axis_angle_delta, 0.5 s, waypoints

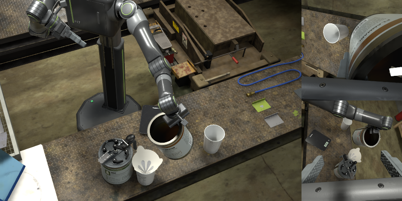R 534 185 769, -19 72 -67, 65 60 46, 110. L 532 668 412, -29 31 -91, 70 -58 -42, 7. Camera 1581 859 1820, -61 -21 -76, -34 94 2

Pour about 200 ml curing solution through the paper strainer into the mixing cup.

right position: -0.1 -0.2 0.1; rotation: 0.95 -0.31 0.02 0.1
left position: -2.7 0.8 -3.4; rotation: 0.65 0.73 -0.23 8.7; gripper: 0.1
